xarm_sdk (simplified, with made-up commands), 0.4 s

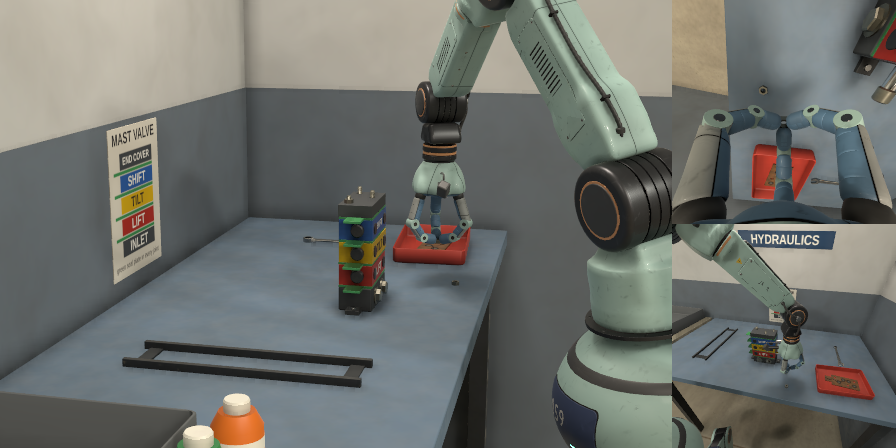R 96 -478 75, 0 -1 -100, 76 -65 1, 8, tips 0 -12 132, 10 6 132, -10 6 132. Base. Camera 583 1232 505, -17 -96 -22, -98 17 0
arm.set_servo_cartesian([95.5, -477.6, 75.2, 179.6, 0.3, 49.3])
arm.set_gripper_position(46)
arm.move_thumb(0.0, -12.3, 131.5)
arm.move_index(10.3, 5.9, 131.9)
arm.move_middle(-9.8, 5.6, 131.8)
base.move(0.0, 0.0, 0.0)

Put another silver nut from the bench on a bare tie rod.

arm.set_servo_cartesian([105.7, -475.2, 181.5, 179.1, -0.1, 98.6])
arm.set_gripper_position(0)
arm.move_thumb(0.0, -0.1, 122.4)
arm.move_index(-7.0, -3.7, 116.6)
arm.move_middle(7.4, -4.3, 116.7)
base.move(-0.1, 0.1, 0.0)
